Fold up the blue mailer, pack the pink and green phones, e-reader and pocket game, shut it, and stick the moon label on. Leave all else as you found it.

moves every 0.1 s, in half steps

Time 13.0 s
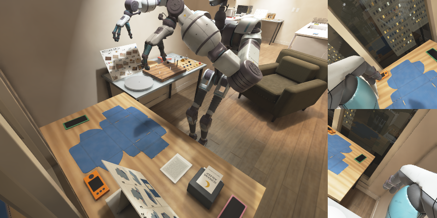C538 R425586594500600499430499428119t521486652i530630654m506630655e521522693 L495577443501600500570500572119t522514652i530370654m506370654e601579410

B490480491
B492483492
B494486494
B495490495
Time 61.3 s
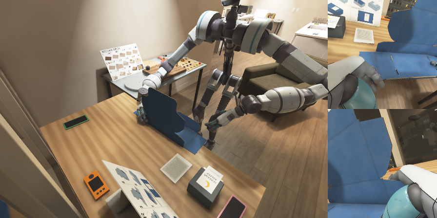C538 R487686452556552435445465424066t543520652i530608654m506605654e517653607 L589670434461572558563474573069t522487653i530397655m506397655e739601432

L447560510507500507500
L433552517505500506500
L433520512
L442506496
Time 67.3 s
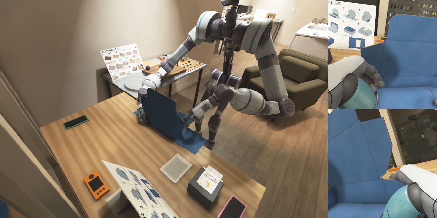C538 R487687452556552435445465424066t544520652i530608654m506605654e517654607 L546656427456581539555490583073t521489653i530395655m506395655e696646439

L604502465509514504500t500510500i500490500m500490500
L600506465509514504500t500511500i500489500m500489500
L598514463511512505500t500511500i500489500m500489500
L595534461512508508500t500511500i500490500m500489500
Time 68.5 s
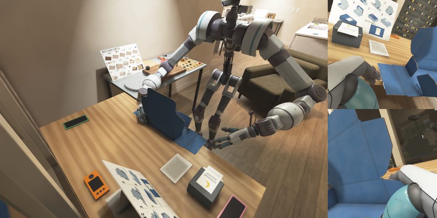C538 R487687452556552435445465424066t544520652i530608654m506605654e517654607 L596678408445561557566490574119t521514652i530370654m506370655e742626451

hold
hold
hold
Lm500502500
Li497500500m500521498
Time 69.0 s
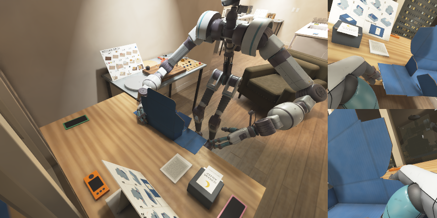C538 R487687452556552435445465424066t544520652i530608654m506605654e517654607 L596678409445561557566490574119t521514652i530370654m506370655e742626451

Li494500499m501553484
Li493500499m502567455
Li495499499m502547447
Lm502521463
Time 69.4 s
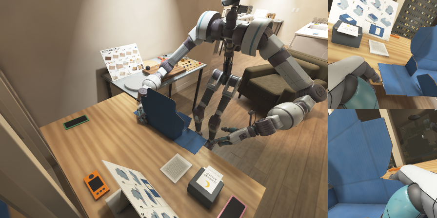C538 R487687452556552435445465424066t544520652i530608654m506605654e517654607 L595678409445561557566490574086t521514652i523374654m507440613e742626451

hold
Lm501502492
hold
L496524499
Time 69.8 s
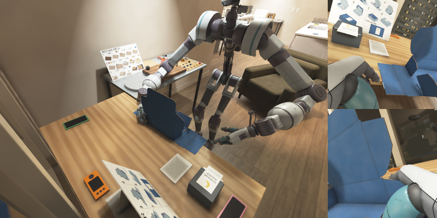C538 R487687452556552435445465424066t544520652i530608654m506605654e517654607 L595678409445561557566490574084t521514652i522372653m509445594e742626451

L492560502
L481576514
L467562526
L461528532
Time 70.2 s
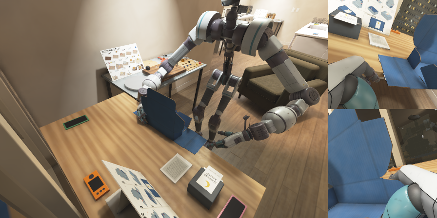C538 R487687452556552435445465424066t544520652i530608654m506605654e517654607 L593689411445561557566490574084t521514652i522372653m509445593e737634455

L462494530
L469466520
L478452514
L474450516496500502500
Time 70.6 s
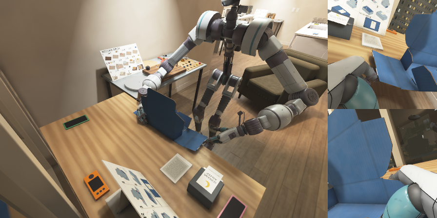C538 R487687452556552435445465424066t544520652i530608654m506605654e517654607 L586684417445561557566490575084t521514652i521372653m509445593e736634453

L462456523494500505500
L451466532491502506500i501497499
L448474540489502505500
L449474538483500503500
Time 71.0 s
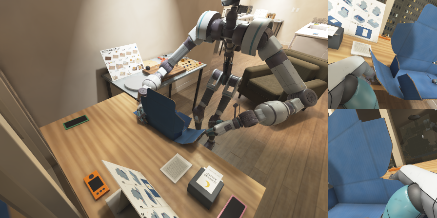C538 R487687452556552435445465424066t544520652i530608654m506605654e517654607 L578677422443562554566496575084t521514652i522372653m509445593e733636453

L452466527477500501500
L451456517470500501500i500497499
L448454515466498503500
L447458517463498504500i500496499
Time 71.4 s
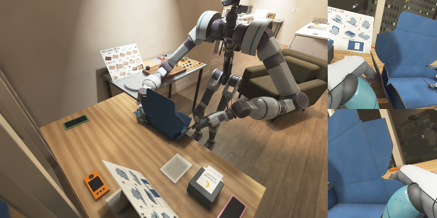C538 R487687452556552435445465424066t544520652i530608654m506605654e517653607 L569669428442570541566511575085t521514652i521371653m509445593e727645457

L445466520463496504500i501497499
L446478521464496507500
L449496525463494511500i501498499
L450510524465494512500i501499500
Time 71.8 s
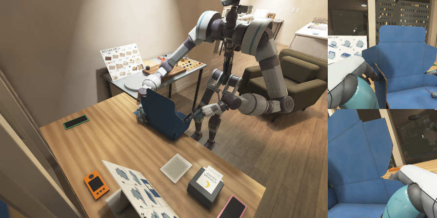C538 R487687452556552436445465424066t544520652i530608654m506605654e517653607 L556662432437576517562536570086t521514652i521370653m509445593e716658468

L446514521469494510500
L442518511475494505500i501497499
L434524503481494499500
L432532499486492493500
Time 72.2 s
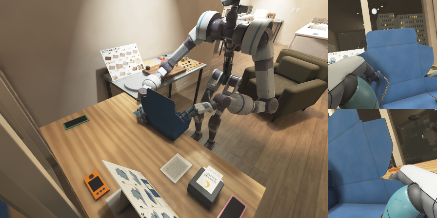C538 R487687452556552435445465424066t544520652i530608654m506605654e517653607 L547664435433574500557551565086t521515652i521370653m509445593e703669481

L436540502493492485500
L446546504499490477500
L458544500503488468500
L473538501506490463500
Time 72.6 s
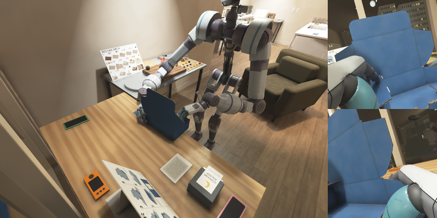C538 R487687452556552435445465424066t544520652i530608654m506605654e517654607 L535672435445583492559545567086t521515652i522371653m509445593e685675487

L485526497508492460500t500498501
L495520497510492461500
L499518497510492461500t501498501
L506518502507494459500e441490462
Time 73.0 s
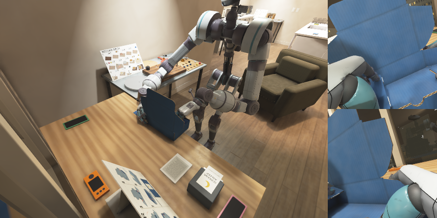C538 R487687452556552435445465424066t544520652i530608654m506605654e517654607 L534676436466594494564528572085t521514652i523370653m509445593e672675482

L513516506502496458500i499498499
L517518507500496458500t500501500
L517518507497496459500i498501500
L514518505491496460500
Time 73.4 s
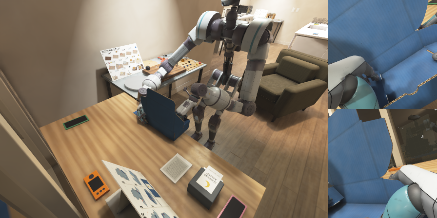C538 R487687452556552435445465424066t544520652i530608654m506605654e517654607 L538678437493600493567510574086t522513652i523368652m509445593e663673476

L509518504487496462500i498501500
L505518503485498465500i499501500
L502520504483498469500i499501500
L503520499484500474500
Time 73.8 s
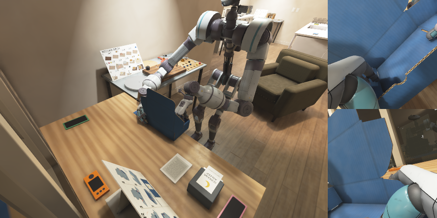C538 R487687452556552435445465424066t544520652i530608654m506605654e517654607 L542682438521596481566501575084t522514652i522372653m509445593e655671473

L507516493488500482500
L513512485492500487500e503492482
L515508481496500492500i499497498e510494482
L516506480498498496500e512496489
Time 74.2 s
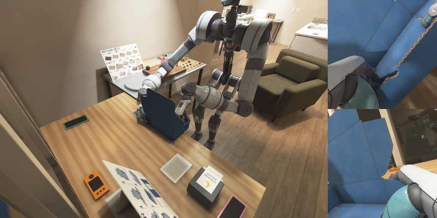C538 R487687452556552435445465424066t544520652i530608654m506605654e517654607 L544683437529592473568500574084t522514652i524373654m509445593e655670470

L516508480i497496497
L516508480i495495497
L516508480
L514508480i494495497
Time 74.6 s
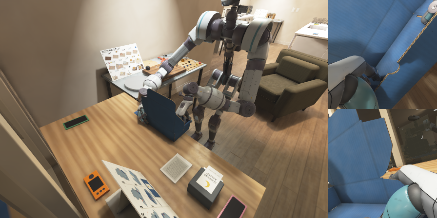C538 R488687451556551435444465425066t545520652i530608654m506605654e517654607 L546683435529592472569501572085t522513652i526370653m509445593e658669469

Li493495497
hold
Li492496497
Li491496497
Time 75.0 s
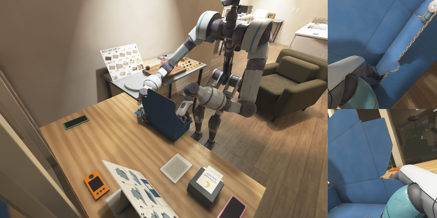C538 R488687451555551434444465425066t545520652i530608654m506605654e518654607 L547683435528592472569501572086t522513652i527368652m509445593e659669468

L507506483
L508506481501492498500i490497497
L509506477i489498497
L508506478501492498500i489498497
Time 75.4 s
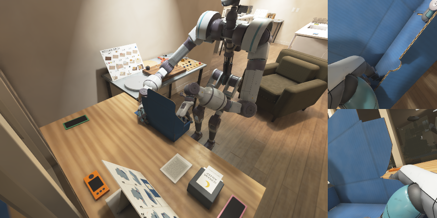C538 R488687451555551434444465425066t546521652i530608654m506605654e518654607 L547683434529592472570500572086t522513652i525368652m509445593e659669468

L508506478501494498500i488497496
L508504481i489496496
L507504483i490496496
Li494495496
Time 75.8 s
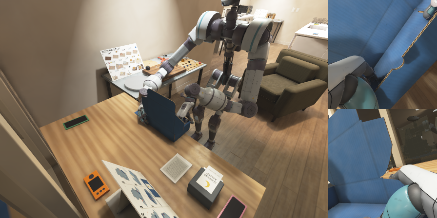C538 R488687451555551434444465425066t546520652i530608654m506605654e518654607 L548684432529591472570499571085t522513652i518370652m509446593e660669467

hold
Li495495496m500500499
Li496495496
Li496494496
L504504488i497494496
hold
Li497493496
Li498493496
Li498493496
Li498493496m500501500
Li499493496
hold
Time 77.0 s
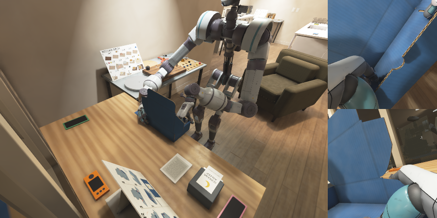C538 R488687451555551434444465425066t546521652i530608654m506605654e518654607 L548684432530591472570499572085t522513652i520369652m508446593e660669467

hold
Li499493496
L501496488i499493496
L495482482502496504500i499493496m501500500
L489466478504496505500i499493496
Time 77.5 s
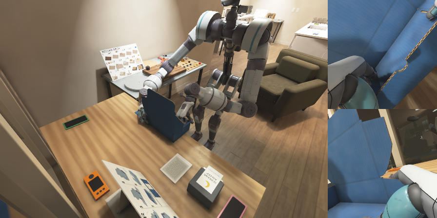C538 R488687450555551434444465425065t546521652i530608654m506605654e518655607 L548681431530591472570499572086t522513652i521367651m508446593e659668466

L486458478504496505500
L488462479504496508500m501499501
L489472480509498511500i499495497
L493482483513498516500m500499500
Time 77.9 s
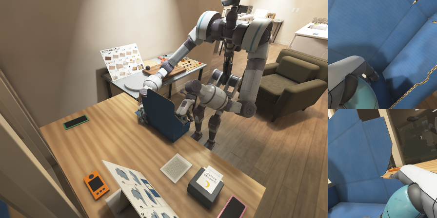C538 R488687450555551434443465425065t546521652i530608654m506605654e518655607 L545674428525594477570499572087t522513652i522367652m509446593e655667465

L496490485516498519500i498495497m499500500e515504503
L499498487520498521500e522506508
L500500486518498523500
L499508487515498517500
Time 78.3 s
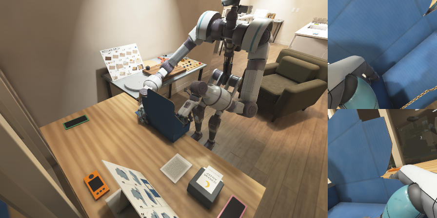C538 R488687450555551434443465425065t546521652i530608654m506605654e518655607 L545674427511599490570500572086t522513652i522369652m508446593e659668466

L498516492i497494496
L497522493
L499524494502496501500
L499522494
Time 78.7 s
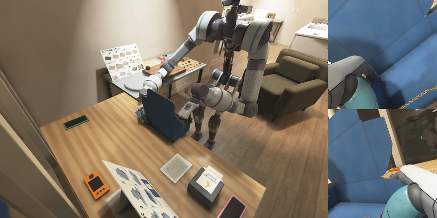C538 R488687450555551434443465426065t546521652i530608654m506605654e518655607 L544676426508599491570501572086t522513652i522367652m508446593e661669468

L501524496
L501526496
L501526496
hold
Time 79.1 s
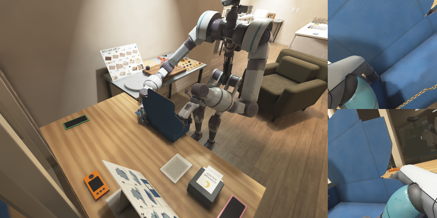C538 R488687451555551434443465426065t546522652i530608654m506605654e518655606 L544677426507599490569502572086t522513652i522368652m508445593e662669468

hold
hold
L493502510i498495497m501500500
L490478525507502497500
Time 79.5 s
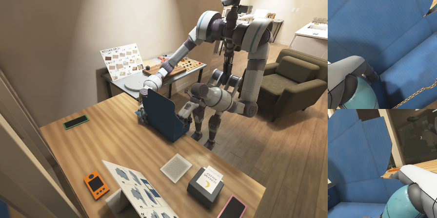C538 R488687451555551434443465425065t546521652i530608654m506605654e518655607 L544676428508599491569501572087t522513652i520367651m509445593e661670469

L502442521507516500500i498496497m500501499
L523412506509530504500i501501501
L544400489513542506500i502502501
L550404484513548506500i502502501
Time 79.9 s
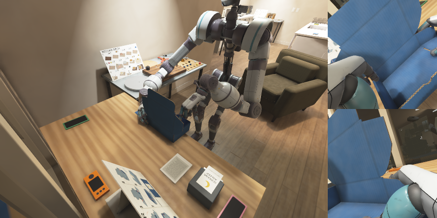C538 R488687450555551434444465425065t546521652i530608654m506605654e518655607 L549661430504600494582500557085t522513652i521369652m509446592e664666462

L532436486509532504500m500500501
L510476492
L497500498503502499500
hold
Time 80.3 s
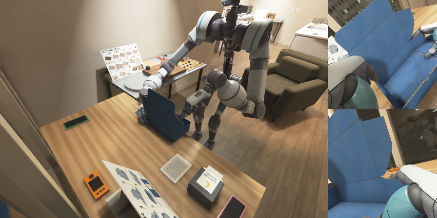C538 R488687450555551434444465425065t546521652i530608654m506605654e518655607 L553652428502600497590500544085t522513652i522370653m509446593e667663456

hold
hold
Li501500500m500500502
Li503500501m499498518
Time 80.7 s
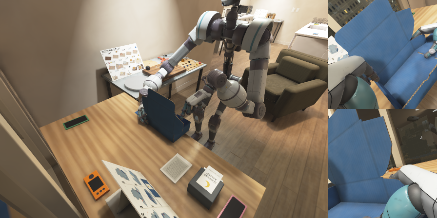C538 R488687450555551434444465425065t546521652i530608654m506605654e518655607 L553652428502600497590500545085t522513652i522370653m508446595e667663456

Li506500501m498476546
Li507500501m497447555
Lm499437538
Lm500454513
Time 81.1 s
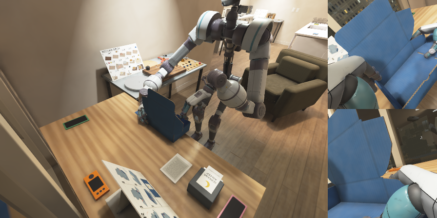C538 R488687450555551434444465425065t546521652i530608654m506605654e518655607 L553652428502600497590500545108t522513652i529371654m506398653e667663456

Lm500474501
Lm500486500
hold
hold
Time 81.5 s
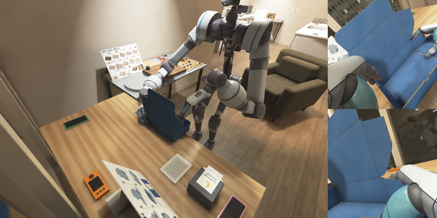C538 R488687450555551434444465425065t546521652i530608654m506605654e518655607 L553652428502600497590500545119t522514652i530371654m506370655e667663456

hold
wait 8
L500480486503526499500t500492502i500504501m500503500
L502458472507554500500t500489502i500507501m500507500
L503444463509566501500t500487501i500509500m500510500
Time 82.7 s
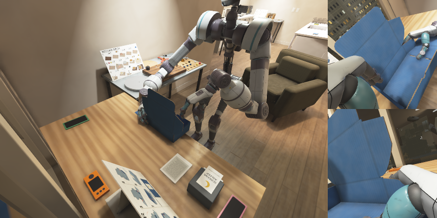C538 R488687450555551434444465425065t546521652i530608654m506606654e518655606 L554646425501600499598499521107t522505654i530380657m506375655e668659450

L502448465509566501500t500489500i500505499m500511500
L497450466506566502500t500491499i500503498m500511500
L490456469502566504500t499491500i500504499m500510500
L482464470498566506500t499490500i500507500m500510500
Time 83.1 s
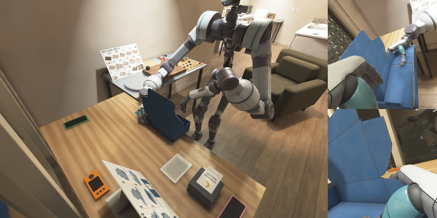C538 R488687450555551434444465425065t546521652i530608654m506606654e518655607 L553636419499600500596501473084t521492653i530386655m506389655e665648437

L473472472497564508500t500489500i500509500m500511500e453460463
L465478473493564510500t500490500i500510500m500511500
L459484474491564513500t500491500i500510500m500511500
L458486473489564512500t500493500i500510500m500505500e458448462
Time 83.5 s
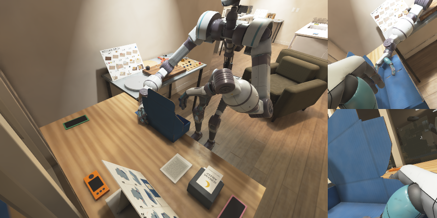C538 R488687450555551434444465425065t546521652i530608654m506606654e518655607 L546631414489599497573505432059t521480653i530399655m506402655e655640430

L461488473489562512500t500499500i500509500m500505500e465438456
L461486473488562514500t500499500i500505500m500504500e469428454
L459486474488562514500m500501500e466426457
L459486472488562514500t501490499i500506499m500503499e466416454
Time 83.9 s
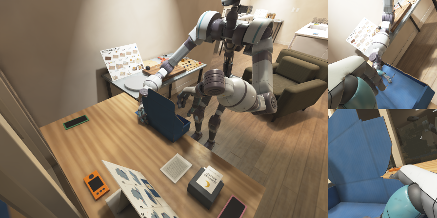C538 R488687450555551434444465425065t546521652i530608654m506606654e518655607 L539628409479598495540504408052t521479653i530405655m506406655e648625421

L458494469489558512500t500499500i500501500m500501500e467412456
L457520463493542510500t500501500e464440475
L457550463495524507500
L470574477499506504500
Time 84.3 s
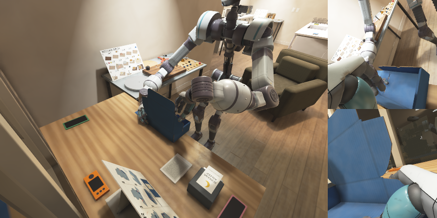C538 R488687450555551434444465425065t546521652i530608654m506606654e518655607 L529633402470595498507501400050t521477653i530407655m506407655e640613416

L487576491502490504500
L499552502505478506500
L501518506509468508500
L501500506512464508500
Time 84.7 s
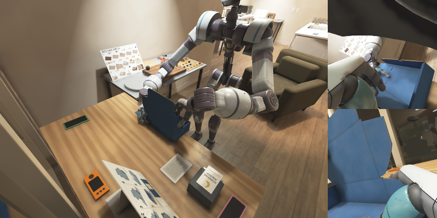C538 R488687450555551434444465425065t546521652i530608654m506606654e518655607 L529641402467594498521505402050t521477653i530407655m506407655e645620418

L501500506514464507500
L500500507513464509500
L500502507513464509500
L502500508514462507500
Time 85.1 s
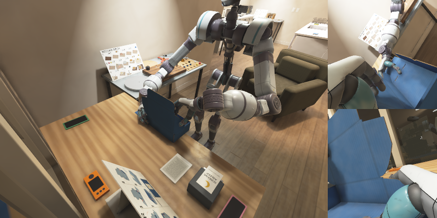C538 R488687450555551434444465425065t546521652i530608654m506606654e518655607 L529640404463593497545515412051t520478653i530407655m507406655e654627421

L500500510515462506500t502499500e549528514
L498500513515464503500t503499500m499501499
L497500515515464503500m498500499
L495500518514462505500t504499500
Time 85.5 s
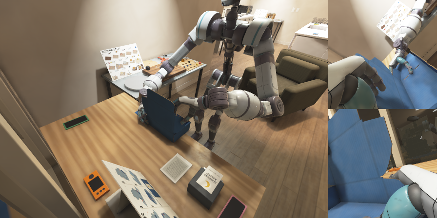C538 R488687450555551434444465425065t546521652i530608654m506606654e518655607 L530639408462592497569526432050t519478653i530407655m506408654e662632424

L492500519514462505500t504498500
L487500523514462505500t505498500
L480500525511464505500m499498501
L471500528508476503500t505498500m500498501
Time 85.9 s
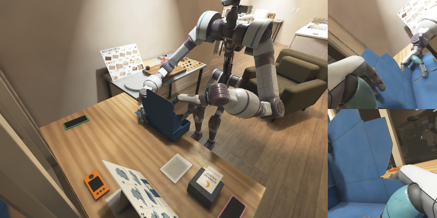C538 R488687450555551434444465425065t546521652i530608654m506606654e518655607 L527638412460592495583533454050t521478653i530407655m505408654e668638428

L461500529506488499500m500498501
L451504525505502493500m500498501
L449506518505516489500t503497500
L449504506507526486500t502496500
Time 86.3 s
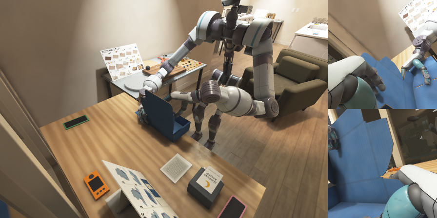C538 R488687450555551434444465425065t546521652i530608654m506606654e518655606 L519638417465594500582530452052t524479653i530407655m505406655e660638428

L451504500509532484500t501496500m500499500
L455504491510536485500t500496500
L459506486510536485500t499496500m501499500
L461508483513534485500
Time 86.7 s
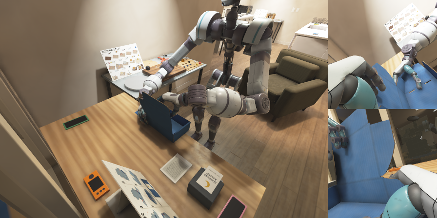C538 R488687450555551434444465425066t546521652i530609654m506606654e518655607 L511639416476596514571527435050t524477654i530407655m506406655e641629425

L460510480514532483500t498497499
L459512474518530481500t497498499m500501500
L462512471521524480500
L473508479515514486500t496499500
